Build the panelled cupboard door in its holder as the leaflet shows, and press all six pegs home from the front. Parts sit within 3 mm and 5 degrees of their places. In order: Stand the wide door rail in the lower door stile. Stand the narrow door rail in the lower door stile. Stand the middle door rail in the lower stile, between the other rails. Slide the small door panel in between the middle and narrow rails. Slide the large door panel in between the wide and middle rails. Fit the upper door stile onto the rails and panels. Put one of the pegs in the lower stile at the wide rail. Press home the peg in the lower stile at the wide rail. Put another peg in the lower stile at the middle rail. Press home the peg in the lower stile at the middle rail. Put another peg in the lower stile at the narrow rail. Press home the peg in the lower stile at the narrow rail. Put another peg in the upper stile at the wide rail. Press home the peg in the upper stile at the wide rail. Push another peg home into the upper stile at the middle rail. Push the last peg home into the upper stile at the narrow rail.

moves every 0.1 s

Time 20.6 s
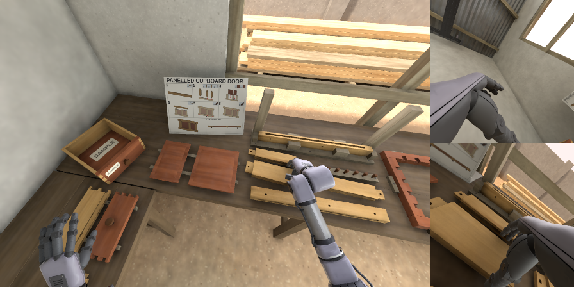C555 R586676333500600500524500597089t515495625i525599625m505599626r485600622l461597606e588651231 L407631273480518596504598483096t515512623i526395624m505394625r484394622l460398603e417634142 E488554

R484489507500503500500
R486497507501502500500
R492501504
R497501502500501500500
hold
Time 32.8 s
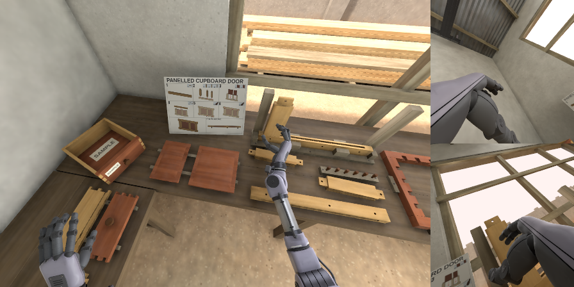C555 R561645368459502591573441534055t515514624i524584626m505584625r486585621l464584609e570654235 L407631273480518596503598483096t515512623i526395624m505394625r484394622l460398603e416634142 E488554

R493513495489481475500t500495500
R494515496488482475500
R496515496487484475500
R498515496486487477500t500499500
R502518497483490478500
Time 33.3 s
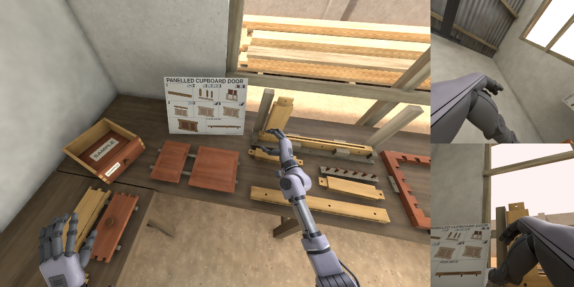C555 R558654364443544570527430566060t515509624i524584626m505584625r486585621l464584609e583652234 L407631273480518596503598483096t515512623i526395624m505394625r484394622l460398603e416634141 E488554

R506519497480493477500
R513519497477496476500
R518519497475500477500
R523517497475505479500
R527513498475509481500
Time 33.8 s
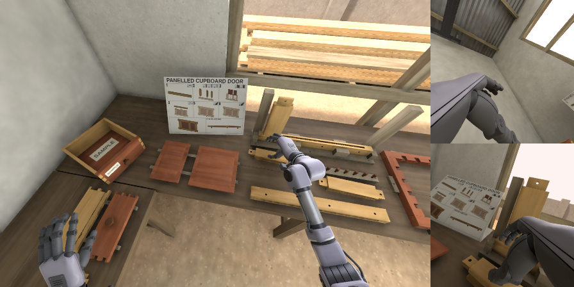C555 R566666362468586539501459591060t515509624i524584626m505584625r486585621l464584609e585649241 L407631273480518596503598483096t515512623i526395624m505394625r484394622l460398603e416634142 E488554

R529510499477512484500
R528508500480513487500
R526508499483513489500
R523509498485512491500
R518509498488511493500
